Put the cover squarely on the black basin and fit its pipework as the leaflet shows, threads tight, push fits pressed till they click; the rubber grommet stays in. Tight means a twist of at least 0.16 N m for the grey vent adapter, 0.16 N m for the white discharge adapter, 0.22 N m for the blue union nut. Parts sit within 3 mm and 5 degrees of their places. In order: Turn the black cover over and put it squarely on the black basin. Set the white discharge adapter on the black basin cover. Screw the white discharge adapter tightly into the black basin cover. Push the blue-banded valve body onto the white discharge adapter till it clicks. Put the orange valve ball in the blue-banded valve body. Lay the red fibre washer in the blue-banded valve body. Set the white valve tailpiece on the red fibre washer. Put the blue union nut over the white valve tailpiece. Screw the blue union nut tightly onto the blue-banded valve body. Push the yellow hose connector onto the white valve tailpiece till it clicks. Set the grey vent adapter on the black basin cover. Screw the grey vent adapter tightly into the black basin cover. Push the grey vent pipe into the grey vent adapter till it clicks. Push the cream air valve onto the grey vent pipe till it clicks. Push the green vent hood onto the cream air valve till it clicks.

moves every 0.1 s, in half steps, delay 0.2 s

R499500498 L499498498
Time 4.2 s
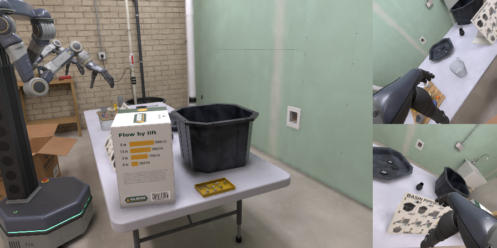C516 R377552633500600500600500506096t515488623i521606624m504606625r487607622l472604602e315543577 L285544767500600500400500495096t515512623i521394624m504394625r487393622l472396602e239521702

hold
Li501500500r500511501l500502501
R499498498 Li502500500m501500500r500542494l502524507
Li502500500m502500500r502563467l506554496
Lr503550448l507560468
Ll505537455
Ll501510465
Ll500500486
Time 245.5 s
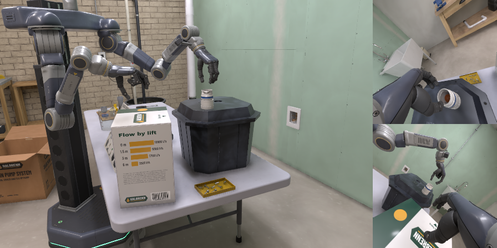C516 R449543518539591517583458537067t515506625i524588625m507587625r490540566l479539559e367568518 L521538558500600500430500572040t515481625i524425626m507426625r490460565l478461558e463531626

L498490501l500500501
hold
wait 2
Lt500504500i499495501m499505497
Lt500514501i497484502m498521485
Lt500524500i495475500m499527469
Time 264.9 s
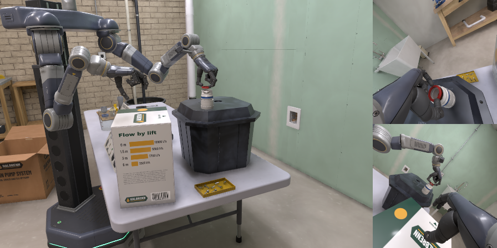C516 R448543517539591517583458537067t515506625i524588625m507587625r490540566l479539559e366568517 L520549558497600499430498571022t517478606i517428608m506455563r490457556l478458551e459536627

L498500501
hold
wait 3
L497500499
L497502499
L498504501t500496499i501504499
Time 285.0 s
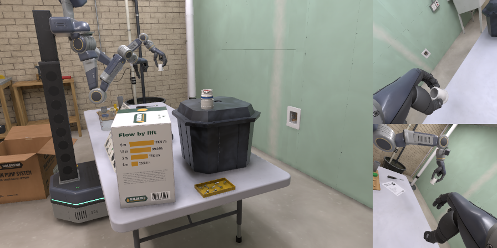C516 R425542698516591539534458584067t515506625i524588625m507587625r490540566l479539559e367568641 L449536777501600500400501503025t515474624i524435625m507433625r490457556l478458550e362531785

B517449450
B518444445
B519441441
B519438438
B520435436
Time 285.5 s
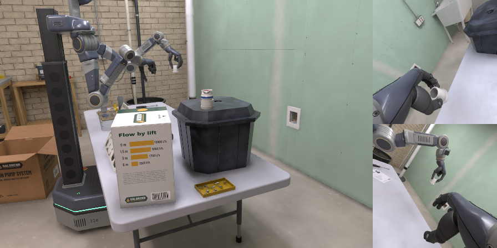C516 R444543657523591535549458576067t515506625i524588625m507587625r490540566l479539559e376568611 L481536730500600500402500521025t515474624i524435625m507433625r490457556l478458550e397531754

B520434435
B520435435
B520436437
B519439439
B518442442
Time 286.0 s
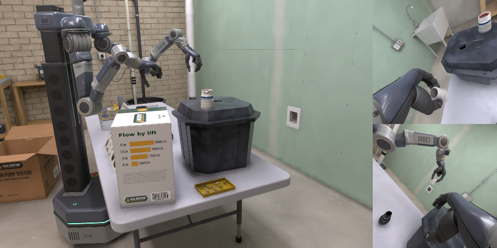C516 R455543596531591529566458562067t515506625i524588625m507587625r490540566l479539559e378568569 L509536658500600500410500544025t515474624i524435625m507433625r490457556l478458550e434531703

B517446446
B516451452
B515457457
B513464464
B510471471
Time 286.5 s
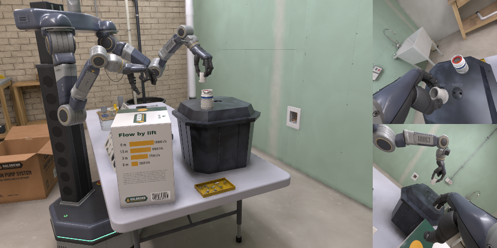C516 R453543542536591522578458546067t515506625i524588625m507587625r490540566l479539559e371568533 L519536590500600500422500562025t515474624i524435625m507433625r490457556l478458550e455531651

B507478478
B505486486
hold
hold
hold
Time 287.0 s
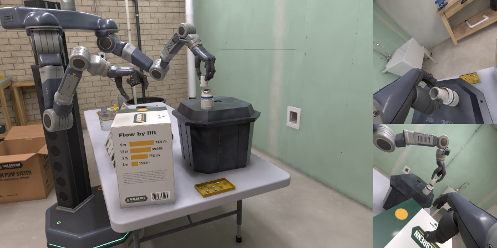C516 R447543517538591518582457538067t515506625i524588625m507587625r490540566l479539559e366568516 L518536558500600500429500570025t515474624i524435625m507433625r490457556l478458550e461531625

hold
hold
hold
hold
hold
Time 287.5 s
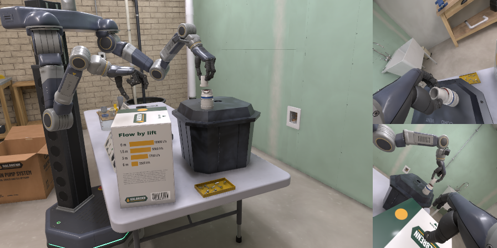C516 R448543518538591518582458538067t515506625i524588625m507587625r490540566l479539559e366568516 L518536559500600500429500570025t515474624i524435625m507433625r490457556l478458550e461531625

hold
L504504500
L511512498
L511516498
L506518498
